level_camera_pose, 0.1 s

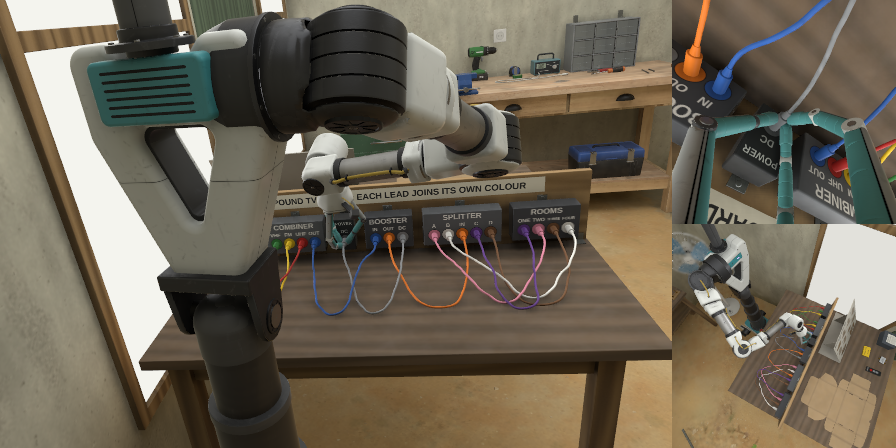R -47 548 1154, 1 91 41, -100 3 -2, 8, tips 0 -14 198, 9 5 198, -4 5 197. Base. Camera 616, -5 40 92, 99 11 0
R488637538501591541400503498008t500500500i500500500m500500500 B500500500

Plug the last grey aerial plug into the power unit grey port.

R488637538502591542400503498027t500527490i470483484m524484485
